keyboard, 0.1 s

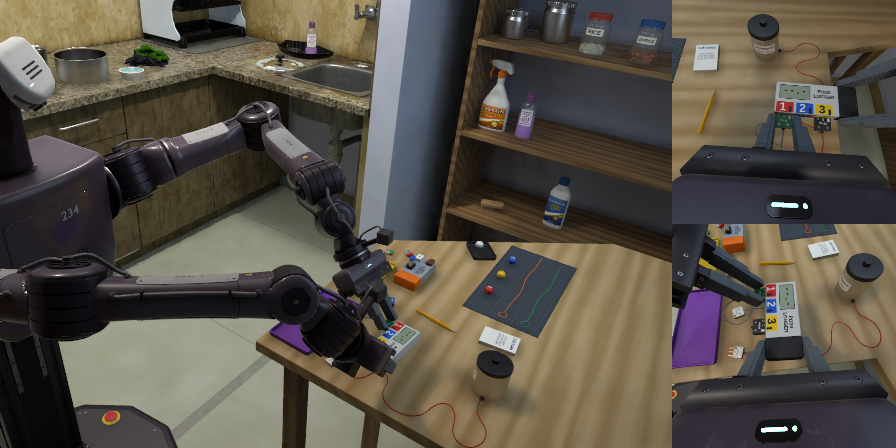R 110 670 715, 41 74 52, 79 -1 -61, 51. L 136 666 816, 51 76 -41, -62 0 -78, 23. Camera 754, 3 50 87, 100 -6 0

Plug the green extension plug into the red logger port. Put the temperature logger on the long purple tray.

R> x10 L> x23
